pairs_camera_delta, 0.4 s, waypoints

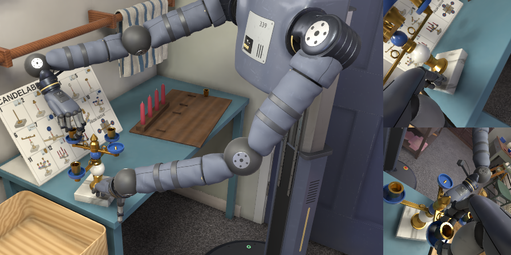R -369 11 1299, -3 87 50, 82 31 -48, 31, tips 15 24 124, 23 70 125, 6 70 125, -10 40 66, -22 39 59. L -241 239 1282, -19 81 56, 48 57 -66, 96, tips 15 12 123, 21 -106 124, 4 -107 125, -13 -107 122, -28 -104 102. Base. Camera 882, 3 -87 -49

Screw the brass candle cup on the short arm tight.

R: position x=+0 y=+0 z=-1 rotation rx=+0.1 ry=-0.6 rz=-0.3 grip=-11 thumb thumb_x=+0 thumb_y=+5 thumb_z=+0 index index_x=+0 index_y=-7 index_z=+0 middle middle_x=+0 middle_y=-7 middle_z=+0 ring ring_x=+0 ring_y=+0 ring_z=+0 little little_x=+0 little_y=+0 little_z=+0 | L: position x=+0 y=+0 z=+0 grip=-1 thumb thumb_x=+0 thumb_y=+0 thumb_z=+0 index index_x=+0 index_y=+1 index_z=+0 middle middle_x=+0 middle_y=+0 middle_z=+0 | base forward=+0 left=+0 turn_left=+0.0
